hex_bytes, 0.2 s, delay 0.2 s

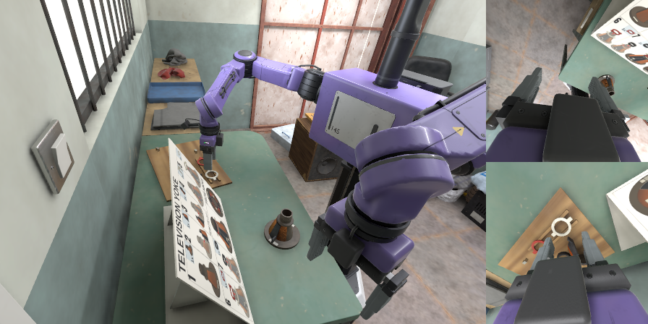R -82 547 761, 1 100 0, -9 0 -100, 56. L 174 357 214, 0 100 0, -54 0 84, 94. Base. Camera 638, 4 58 81, 100 -7 0

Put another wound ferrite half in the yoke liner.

5FE8638338078045B2669800800800800800800000800800800
